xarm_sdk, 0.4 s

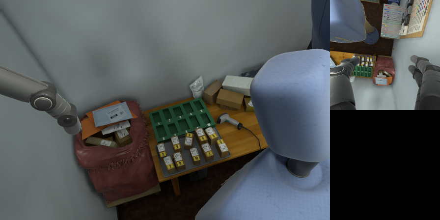R 256 408 1812, -5 2 -100, 18 98 1, 135, tips 0 -80 177, 15 78 179, -15 78 179. Base. Camera 11 277 2034, 59 -24 -77, -50 -86 -11
arm.set_servo_cartesian([255.8, 408.3, 1811.7, 179.3, -3.1, 169.8])
arm.set_gripper_position(755)
arm.move_thumb(0.0, -79.8, 177.0)
arm.move_index(15.2, 77.9, 178.6)
arm.move_middle(-15.2, 77.9, 178.6)
base.move(0.0, 0.0, 0.0)

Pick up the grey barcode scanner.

arm.set_servo_cartesian([309.6, 381.3, 1805.7, 182.2, -13.9, 134.7])
arm.set_gripper_position(599)
arm.move_thumb(0.0, -68.8, 176.6)
arm.move_index(15.2, 58.8, 178.0)
arm.move_middle(-15.2, 58.8, 178.0)
